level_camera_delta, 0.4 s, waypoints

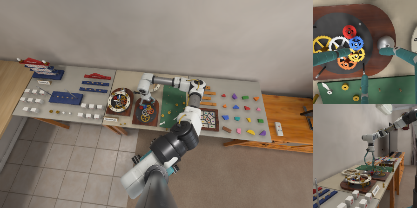R -91 1103 475, 2 100 4, 64 -4 77, 68, tips 0 -40 199, 35 20 200, -35 20 200. Base. Head -39 67. Camera 1227, -1 92 38, 100 1 0

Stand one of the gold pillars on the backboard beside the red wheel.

R496499497500500501501t500500500i500500500m500500500 B430556502
